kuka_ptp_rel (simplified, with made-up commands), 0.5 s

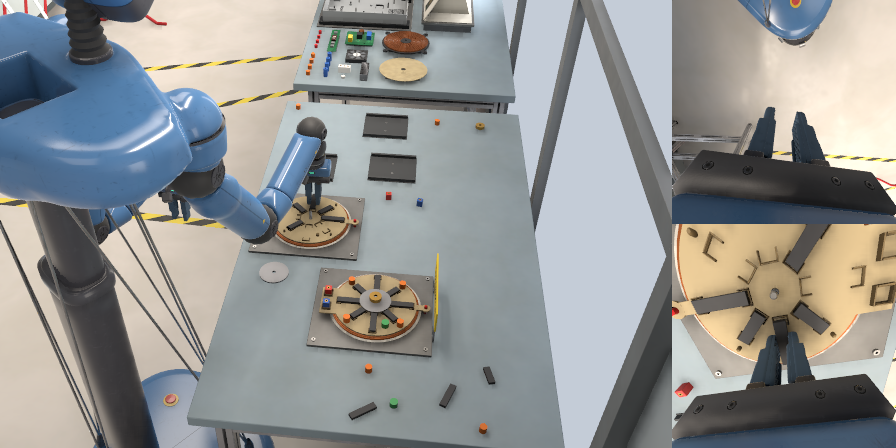R joints -22 29 81 0 -110 -18, 560 -21 908, 0 0 -100, -64 77 0, 14. L joints 16 -18 122 0 -103 15, 310 282 816, 0 0 -100, -52 86 0, 25. Torso joints 695. Base. Camera -508 -1203 2174, 53 54 -65, 71 -70 0

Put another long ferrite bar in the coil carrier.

R: PTP_REL {A1 -0.06, A2 -0.20, A3 -1.10, A4 0.00, A5 1.28, A6 0.07}
R: GRIP(0.0)
L: PTP_REL {A1 0.01, A2 0.06, A3 -0.07, A4 0.00, A5 -0.01, A6 -0.01}
